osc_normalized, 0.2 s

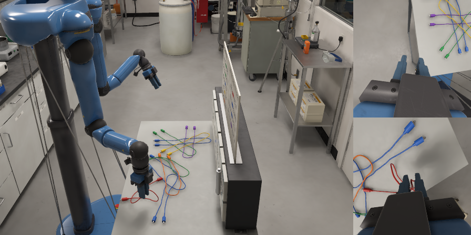R 304 -492 90, 1 -4 -100, -62 -79 2, 16. L 411 354 221, 45 -21 -87, -42 -91 0, 28. Base. Camera 365 -1627 1094, 7 87 -49, 100 -9 -3

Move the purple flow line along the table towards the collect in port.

[0.245, 0.314, 0.020, -0.002, -0.024, 0.160, 0.66, 0.000, 0.000, 0.000, 0.000, 0.000, 0.000, 0.41, 0.000, 0.000, 0.000]
